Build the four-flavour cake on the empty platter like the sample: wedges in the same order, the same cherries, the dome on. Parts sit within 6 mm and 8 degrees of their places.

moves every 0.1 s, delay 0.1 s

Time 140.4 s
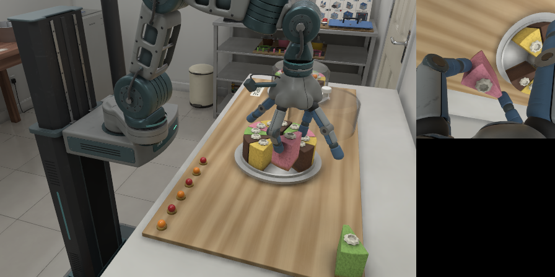C530 R548603433503600504561495579070t500456657i619500643m500545657r385500645e480525454

R496497542502472499500
R496499537502479499500
R497503530501487500500
R498504520500494500500
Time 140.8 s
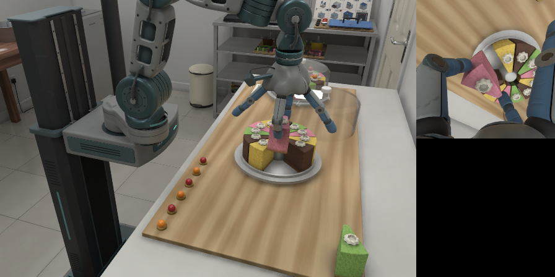C530 R547602448503600506533493594070t500456657i619500643m500545657r385500645e476523458

hold
hold
R500500499
hold
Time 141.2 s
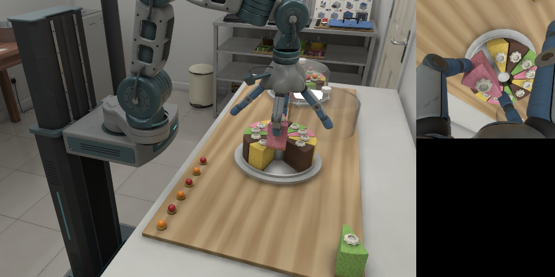C530 R547603450503600506532493595070t500456657i619500643m500545657r385500645e476523459

R500502500
R500511501
R500521503501500501500
R500527504
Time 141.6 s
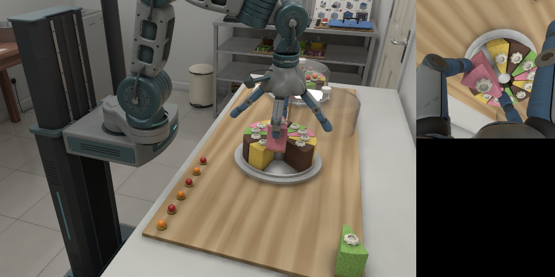C530 R547608451502600507532493595069t500456657i619500643m500545657r385500645e477524459

R500530503502499500500
R499530501505499498500
R498527500509500497500
R497520497511501496500
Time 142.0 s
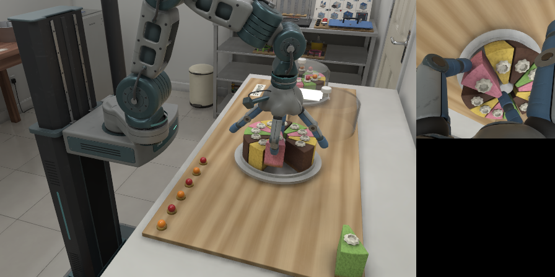C530 R546620452503599514531486594069t500456657i619500643m500545657r385500645e480525456

R497513495511501496500
R498506496507500497500
Rm500498500
R500500500t500501500m500499500
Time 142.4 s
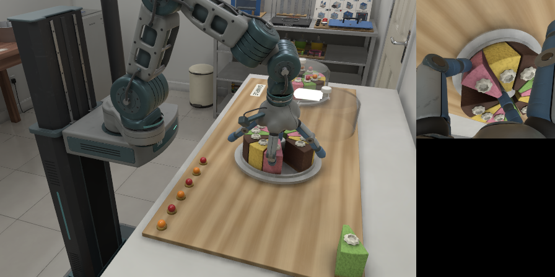C530 R546623451507597524530475592069t500456657i619500643m500545657r385500645e481526451

Rt500499500m500501500
Rt500496500m500503500
Rt500494500m500506500
Rt500488500i503500498m500512500r496500497
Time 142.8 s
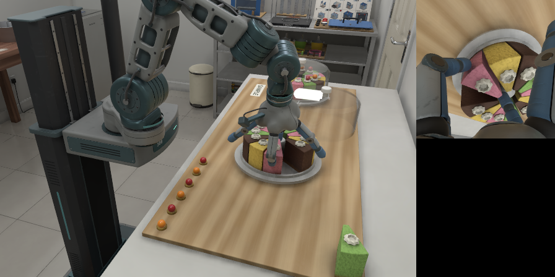C530 R546623451507597524530475592078t500452657i619500643m500549657r385500645e481526451

Ri504500496r494500495
Rr493500494
Rt500497500i503500497
Ri502500498m500501500r496500497
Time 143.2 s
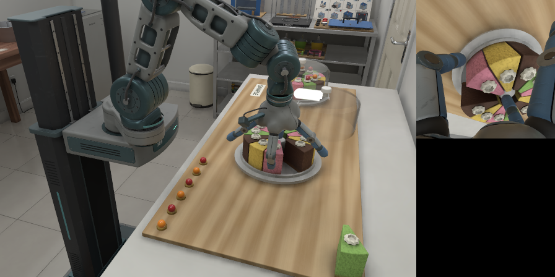C530 R546623451507597524530475592095t500443657i622500640m500557657r378500640e481526451

hold
Ri501500499
hold
hold
R501492492t500502500m500497500
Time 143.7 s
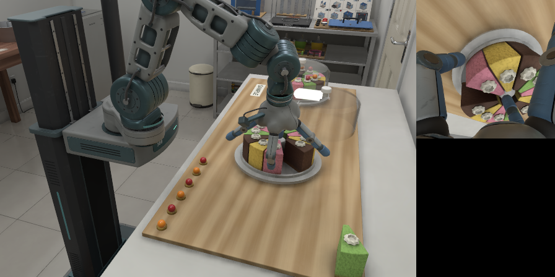C530 R546623451507597524530475592096t500443657i624500638m500557657r376500638e481526451

R503484482499499500500t500503500i497500503m500496500r502500502
R507484465498498499500t500501500i500500499m500498500r501500500
R511490451496497497500t500503500i498500502m500496500r502500502
R516496439494496496500i501500499r500500499
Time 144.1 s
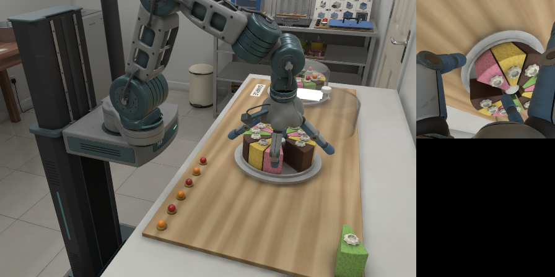C530 R548618441508597522528477593091t500445657i623500639m500555657r377500639e482527447

R518500434492495495500t500503500i499500501m500496500r501500501
R519501431491495495500t500501500i502500498m500500501r499500499
R519501431490494494500m500501500r499500499
R519499431489494494500t500499500
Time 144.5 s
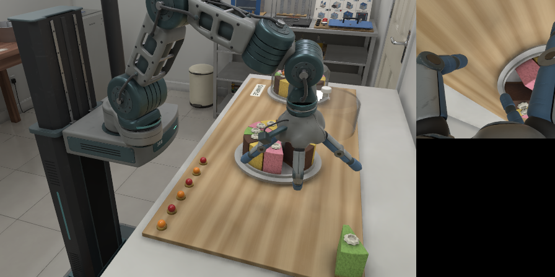C530 R555618413513598512520485597086t500447657i623500639m500552658r377500639e488534437

R519498432489494495500m500501500
R518498436491495496500
R517499442493497496500
R514501454495498497500
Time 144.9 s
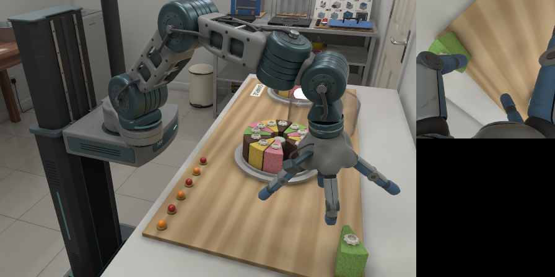C530 R564617383519598501511497599088t500446657i624500638m500554658r376500639e495545426

R511502467
R507502483498500499500
R503501493
hold
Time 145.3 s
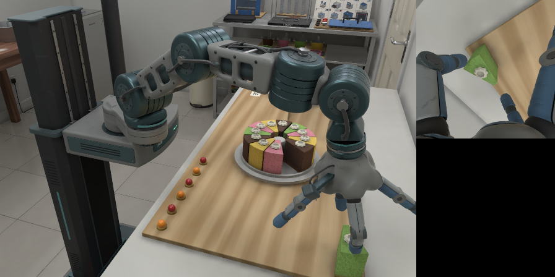C530 R567618374520598498510500600088t500446657i624500638m500554658r376500639e499552421

R500499500
hold
hold
R502510500
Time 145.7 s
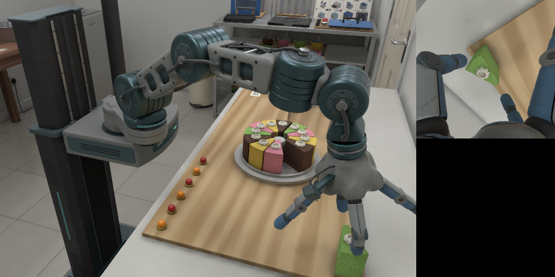C530 R567618374521598498510500599088t500446657i624500638m500554658r376500639e499552421

R504520499
R505523499
R504519499
R503512500
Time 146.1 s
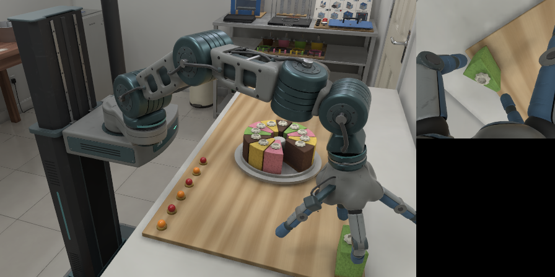C530 R568625374521598498510500600088t500446657i624500638m500554658r376500638e501555421

hold
hold
Rt500505500m500495500
hold
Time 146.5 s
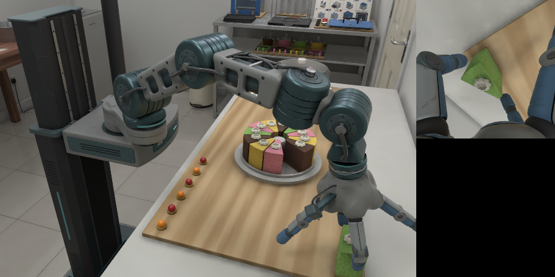C530 R569627374521598498510500599087t500447657i624500638m500553658r376500638e501555421

Rt500505500m500495500
Rt500505500m500495500
Rt500505500m500495500
Rt500505500m500495500
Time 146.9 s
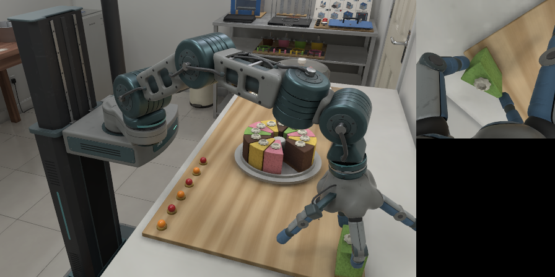C530 R569627374521598498510500599076t500453657i624500638m500548658r376500638e501555421

Rt500501500m500499500
Rt500502499i498500502m500496499r501500501
Ri497500503r503500502
Rt500503500i496500504m500495499r503500503
Rr504500503
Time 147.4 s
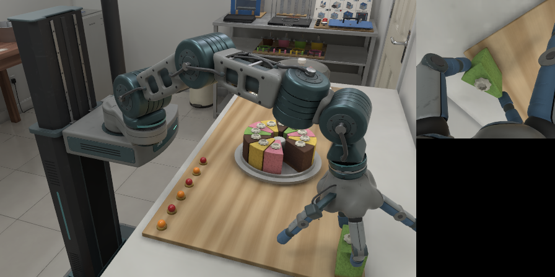C530 R569627374521598498510500599072t500455657i622500640m500546657r379500640e501555421

Ri497500502r506500505
Rr504500503
Rt500502499i498500501r504500503
R499494501i496500503
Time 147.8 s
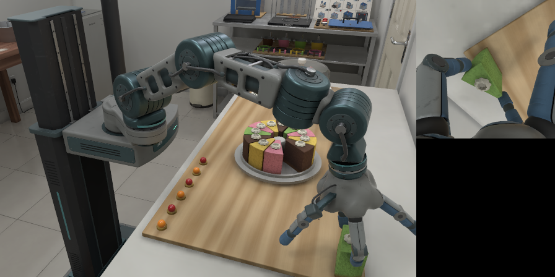C530 R569627374521598498510500599071t500455658i619500642m500546657r383500644e501555421

R499484502
R498471508500499500500
R497462518500498500500
R495461532500496500500
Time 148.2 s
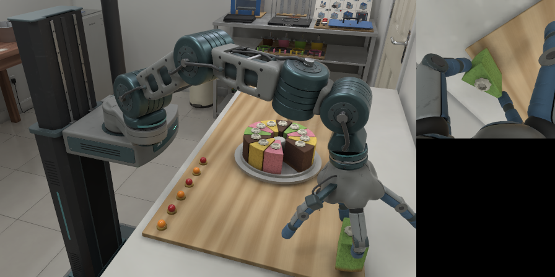C530 R568619376521598498509500600070t500456657i615500645m500545657r385500645e499550423

R492465546500494500500e480465525
R490472557501492501500
R488479562501492501500
R489486566501491501500
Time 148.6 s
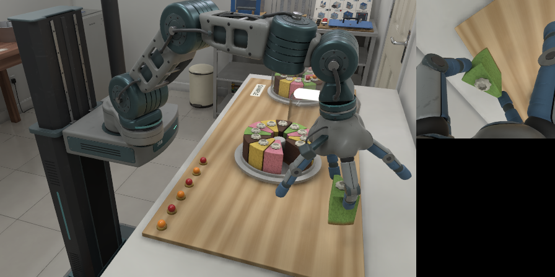C530 R564604399521598500499500600070t500456657i615500645m500545657r385500645e490535436

R488493568500491500500
R488496567500491500500
R488497567501491501500
R489497564501492501500
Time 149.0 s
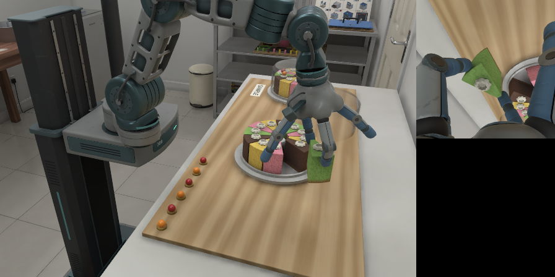C530 R559602427521598502486501599070t500456657i615500645m500545657r385500645e479526449

R490498559501494501500
R492499550501496500500
R494503537
R496504523
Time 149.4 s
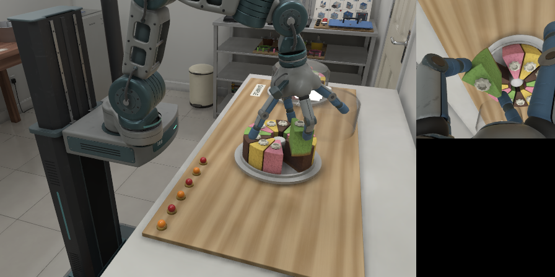C530 R555602447521598504480500598070t500456657i615500645m500545657r385500645e472523457

R498502510500499501500
hold
hold
R500500499501500500500
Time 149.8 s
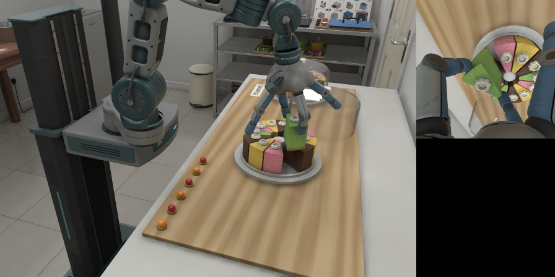C530 R555602450520598504480500598069t500456657i615500645m500544657r385500645e472523458

hold
hold
R500506501
R500512502
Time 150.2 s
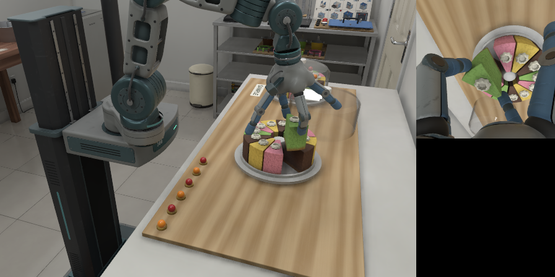C530 R555603450520598505480500598069t500456657i615500645m500544657r385500645e472523457

R500514502
R499514502
R499514502
R499514502
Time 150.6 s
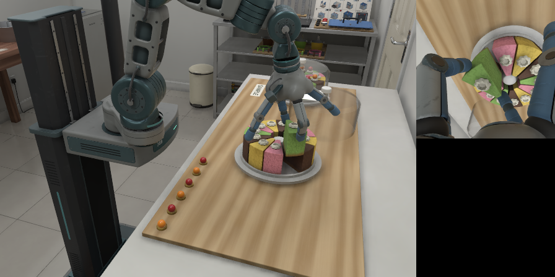C530 R555609451520598505480500598069t500456657i615500645m500544657r385500645e474523457

R500515502501500500500
R500516502502500500500
R500520501505500501500
R500523499509500502500
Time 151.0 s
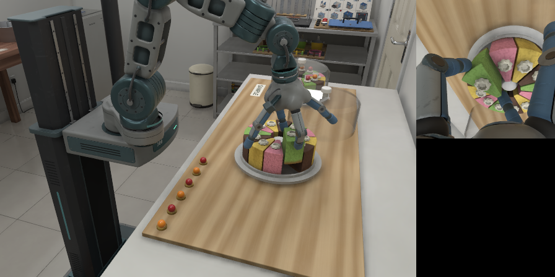C530 R555615452520598507480498598069t500456657i615500645m500544657r385500645e476524456

R501520496512500502500
R501513494511500502500
R500506495507500501500
hold
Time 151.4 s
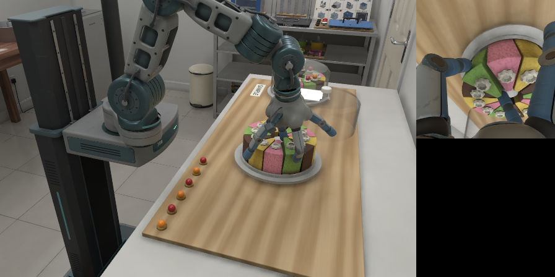C530 R555623450517596521480482596069t500456657i615500645m500544657r385500645e482527450

Rt500501500m500499500
Rt500499500m500501500
Rt500496500m500504500
Rt500494500m500506500
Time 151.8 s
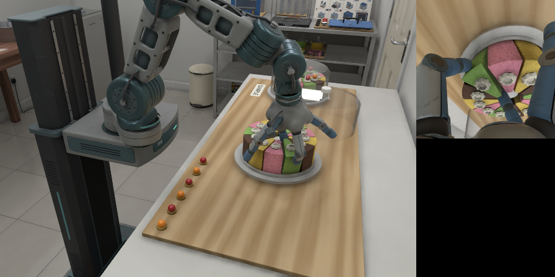C530 R555623450517596522480482596072t500455657i615500645m500546657r385500645e482527450

Rt500488500i504500497m500512500r496500497
Ri506500495r494500495
Ri507500494r493500494
Ri506500495r495500495
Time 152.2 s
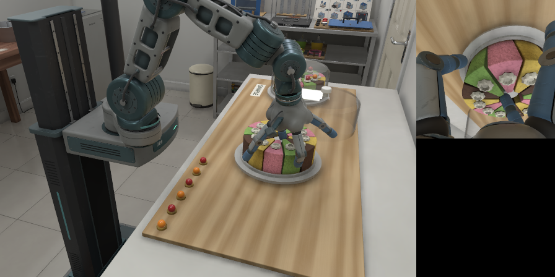C530 R555623450517596522480482596093t500444657i619500642m500556657r381500642e482527450

Rr496500497
hold
hold
R499491499499500502500t500502500m500497500
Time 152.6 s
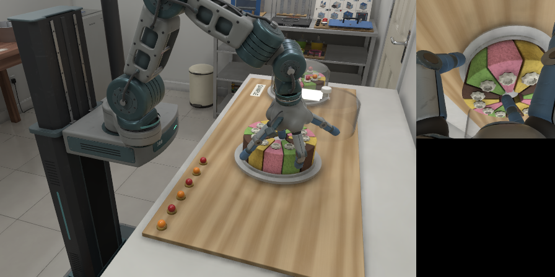C530 R555623450517596522480482596095t500443657i624500638m500557657r376500638e482527450

R498481497496500503500t500503500i496500503m500496500r502500502
R497472496492500506500t500502500i499500500m500497500r501500500
R497468497489500508500t500503500i497500503m500496500r502500502
R500468499488500509500i502500499r500500499
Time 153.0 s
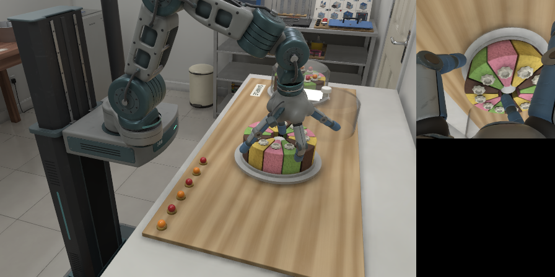C530 R553612449510599512481490598089t500445657i622500640m500554657r377500639e481526454

R502471502489500509500t500503500i499500502m500496500r503500502
R504478505492500507500t500500501i502500498m500501500r499500499
R505486508495500504500t500499500
R504494506t500499500
